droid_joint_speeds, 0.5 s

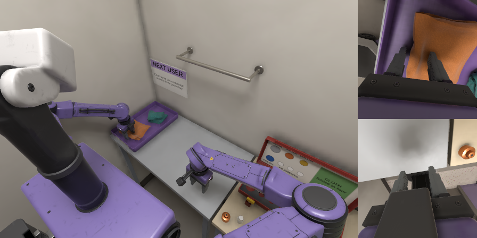R joints 97 37 70 125 60 88 -113, 360 -77 902, 0 0 -100, -9 -100 0, 47. L joints 115 80 36 103 -81 -72 -38, 436 470 821, 5 11 -99, 99 11 7, 47. Torso joints 768. Base. Camera 34 -278 1638, 56 48 -68, 60 -80 -7

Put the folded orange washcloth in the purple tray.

[0.00, -0.01, 0.00, -0.01, 0.00, 0.00, -0.01, 0.50, -0.03, -0.08, 0.00, -0.06, 0.04, 0.04, -0.01, 0.84, 0.000, 0.000, 0.000, 0.000]
